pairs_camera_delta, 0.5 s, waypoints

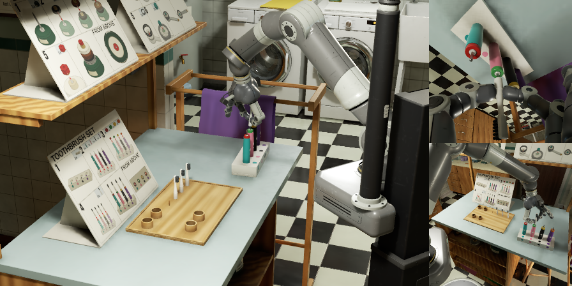R 128 -80 2399, 18 77 61, -56 -43 71, 7, tips 0 -18 158, 30 100 175, 0 12 159, -30 101 174. Camera 1867, 0 -92 -38

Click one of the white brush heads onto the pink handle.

position x=+0 y=+13 z=+5 rotation rx=+0.5 ry=+0.0 rz=+0.1 grip=-7 thumb thumb_x=+0 thumb_y=+9 thumb_z=-5 index index_x=+0 index_y=+0 index_z=+0 middle middle_x=+0 middle_y=-12 middle_z=-7 ring ring_x=+0 ring_y=+0 ring_z=+0
